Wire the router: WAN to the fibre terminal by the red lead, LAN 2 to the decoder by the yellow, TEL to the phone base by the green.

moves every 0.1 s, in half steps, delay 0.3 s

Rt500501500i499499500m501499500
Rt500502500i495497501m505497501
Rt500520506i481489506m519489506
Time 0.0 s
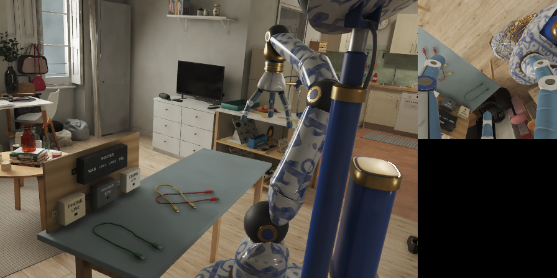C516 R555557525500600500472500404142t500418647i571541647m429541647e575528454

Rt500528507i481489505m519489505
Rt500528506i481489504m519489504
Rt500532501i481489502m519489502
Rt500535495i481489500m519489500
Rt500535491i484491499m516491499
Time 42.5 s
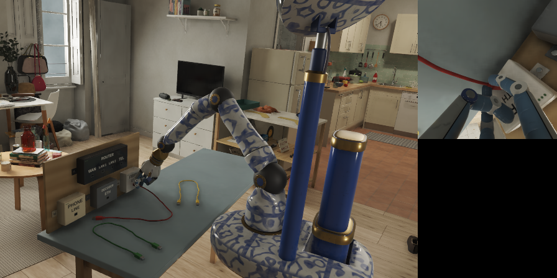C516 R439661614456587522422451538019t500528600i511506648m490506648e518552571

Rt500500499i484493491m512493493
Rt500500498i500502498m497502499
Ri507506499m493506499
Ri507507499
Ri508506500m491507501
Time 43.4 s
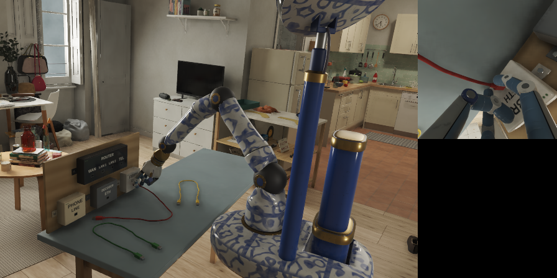C516 R440661613456587522422451538030t500528600i516512647m483512647e519551571

Ri501499499
hold
hold
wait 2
R509478496
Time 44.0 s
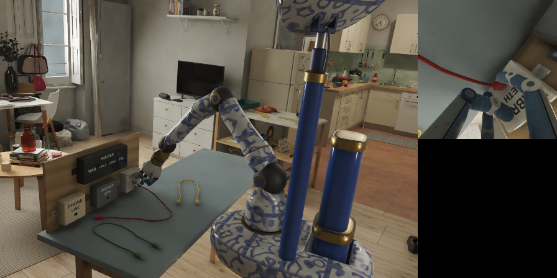C516 R440661613456587522422451538038t500528602i523513647m478514647e519551571

R520452490
R521428483501498502500
R513422473499494503500
R488444447499482503500
R463472422502468506500
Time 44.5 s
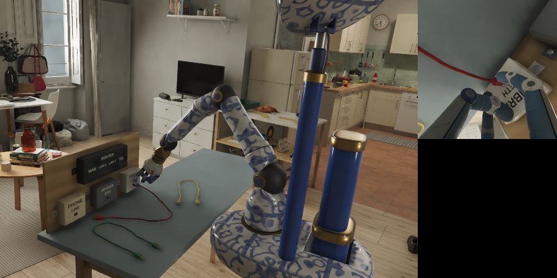C516 R441658613456587522422451538038t500528602i523513647m478514647e522548569

R450492408503462507500
R446500405501460508500
R446508405498460507500
R448516409498460507500
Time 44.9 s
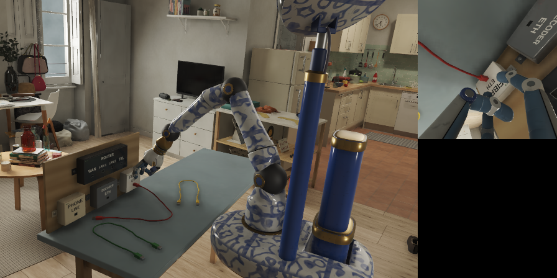C516 R440645601451585517419448528038t500528602i523513647m478514647e528541566

R451528412499462509500
R452538414499464509500
R455550423498468507500
R461556433498472507500
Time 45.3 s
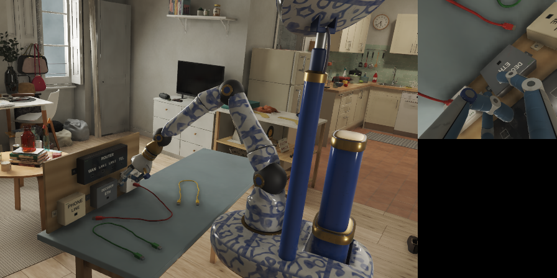C516 R428647581444583502417444503038t500528602i523513647m477514647e525545568

R472550449498478507500
R481538462500484504500
R490520478499492503500
hold
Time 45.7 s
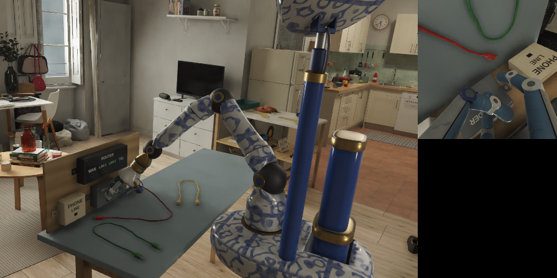C516 R419656565441580488422440484038t500528602i523513647m477514647e517554573

R500500500
hold
R500502500
R498514501
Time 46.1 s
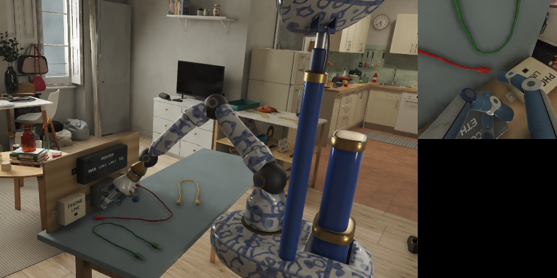C516 R416661559440579484424438479038t500528602i523513647m477514647e514559575

R494530500
R491540499499500498500
R492540497
R495534498
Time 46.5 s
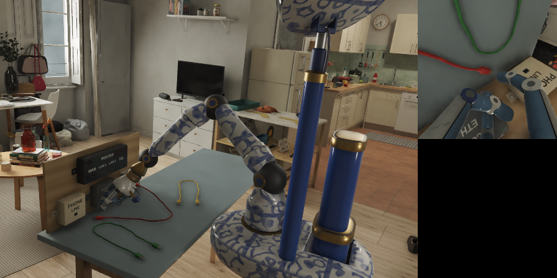C516 R416663559440579484424438479038t500528602i523513647m477514647e513560575

R495524498
R497514499
hold
hold
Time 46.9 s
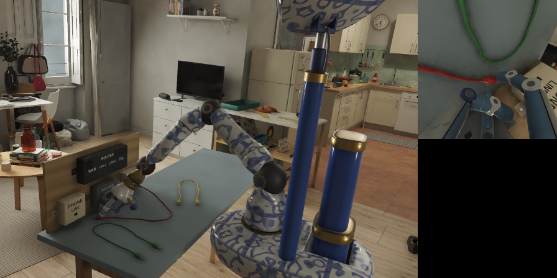C516 R414670559441579483424439479038t500528602i523513647m477514647e509566576

hold
Ri492495501m508495501
hold
Ri491495500m509494500
Ri492496499m508495499
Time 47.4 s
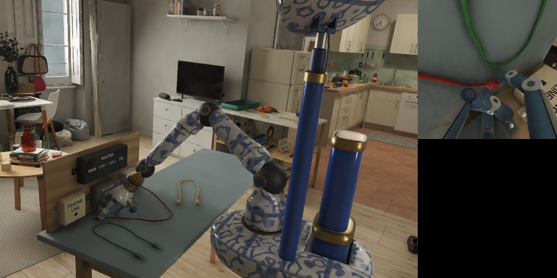C516 R413672559441579483424439479038t500528602i523513647m477514647e508567576

hold
Ri494497498m508495497
Ri491496497m511493495
Ri489495495m514491493
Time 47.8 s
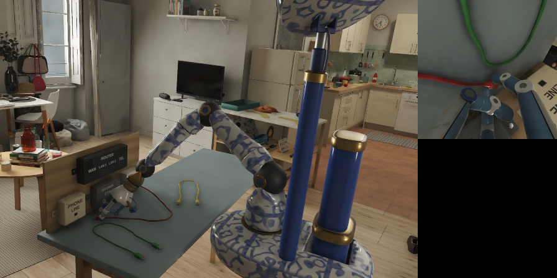C516 R413672559441579483424439479026t500528602i515508648m485509648e508567576

Ri486494493m516491491
Ri484494492m517491490
Ri482495490m517493490
Ri480497490m517494490
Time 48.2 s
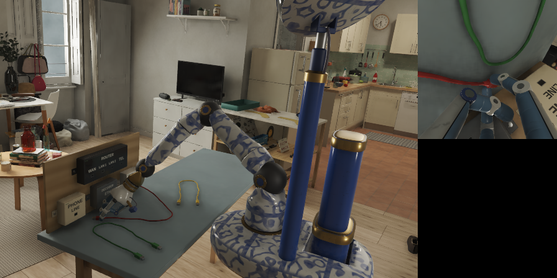C516 R413672559441579483424438479021t500528602i513506648m488506648e508567576

R503500501i479499489m518496490
R503480501
R502454499
R502436499
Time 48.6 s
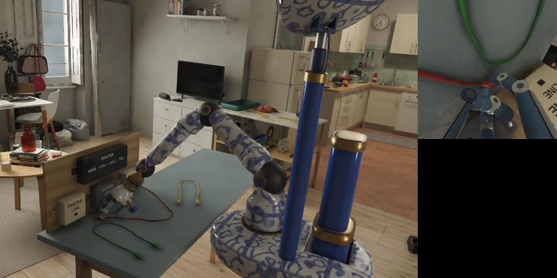C516 R413672559441579483424438479020t500528602i512504647m488505647e508567576

R499434498
R500458500
R500484500
R500498500
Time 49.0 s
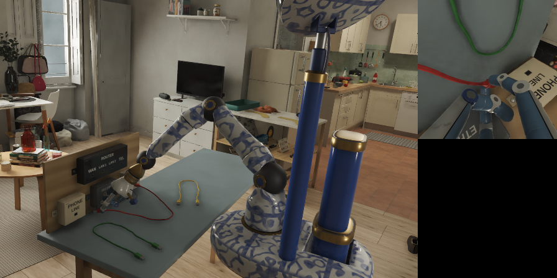C516 R414664559441579484424438479020t500528602i511505646m487503647e511562575

hold
R500496500500502500500
R504478500501510497500
R511454500503520492500
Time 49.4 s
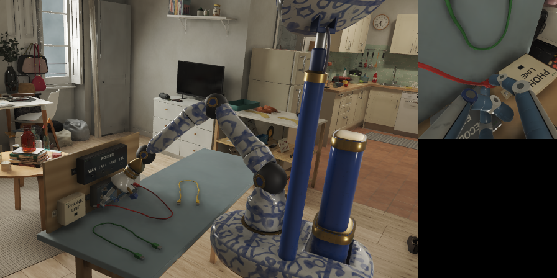C516 R414658559441579483424439479020t500528602i511505646m487503647e513559574

R516428498504532488500
R519412499503540486500
R521400498501546485500e528430399
R521396498501548485500
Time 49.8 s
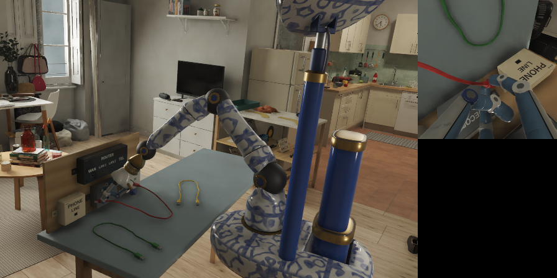C516 R415652559442581490420442487020t500528602i511505646m487503647e514553568

R522400500500546483500
R519408499499542485500
R515426501498534488500
R509446501498526490500
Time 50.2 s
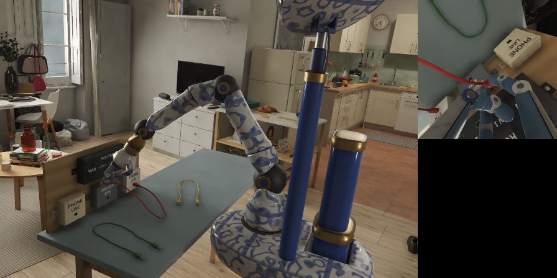C516 R420632559451587508415450514020t500528602i511505646m487503647e519538548

R504472500
R502490499
hold
hold
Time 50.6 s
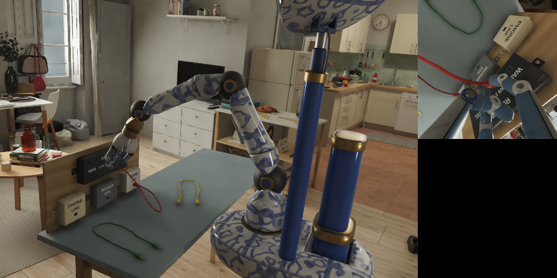C516 R423618560460590516416457534020t500528602i511505646m487503647e523534539

hold
hold
hold
hold
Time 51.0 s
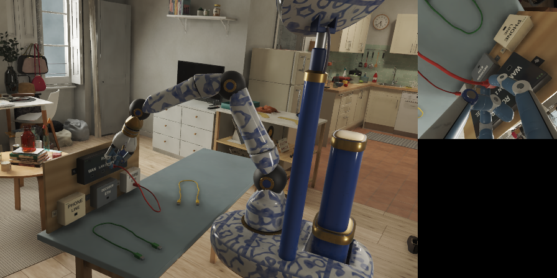C516 R424618559460590516416457534020t500528602i511505646m487503647e523534539

hold
R498502501501502502500
R489518494505502509500
R479538485512500515500
